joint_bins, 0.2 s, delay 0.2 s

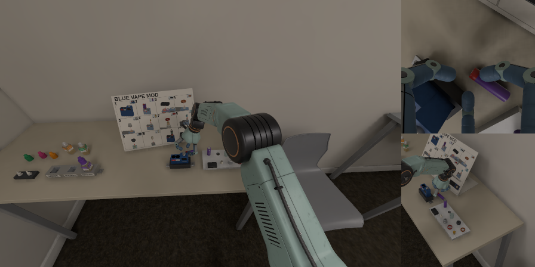R joints -16 48 63 20 59 87, 579 266 882, -6 34 -94, 14 -93 -34, 35, tips 0 -26 133, 22 12 133, -22 13 132. Torso joints 246. Camera 57 207 1498, 73 -3 -69, -4 -100 0

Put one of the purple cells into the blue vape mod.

130 131 130 137 126 118 63 128 128 128 128 128 128 128 128 128 128
